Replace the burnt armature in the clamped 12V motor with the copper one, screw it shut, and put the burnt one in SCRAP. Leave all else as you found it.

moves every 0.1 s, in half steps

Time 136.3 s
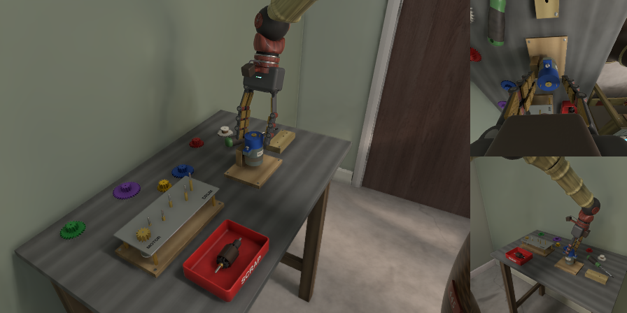C534 R505614441483595474584500446062e570489390

hold
R501494496
R501486496
R501474498501500498500
R500454500503502497500
R499438502505504494500
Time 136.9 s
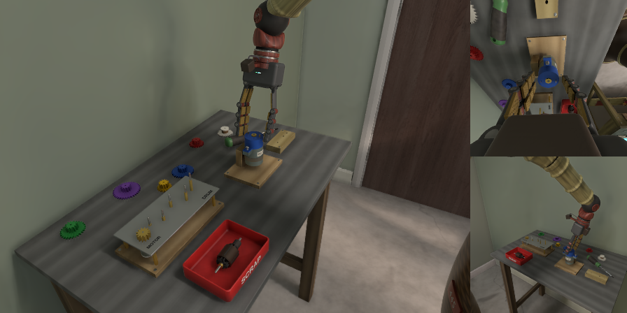C534 R505610441484595474584499445062e570486388

R496434515510508488500
R490444531515510481500
R484466551521514478500
R478488565524518473500
R478500575530520470500
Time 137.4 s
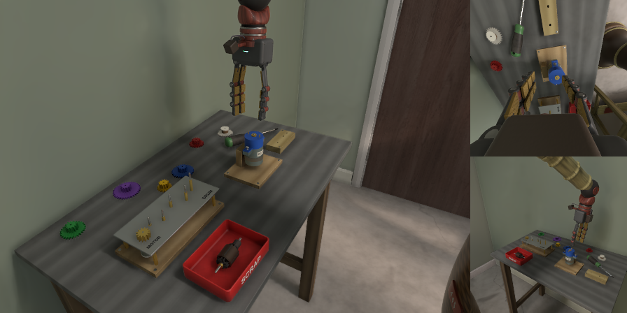C534 R503599450497599489577495436062e566484386

R476502576533520470486
R476504571534520471500
R475508562534520474500
R475514549537520474500
R474520535539520475500
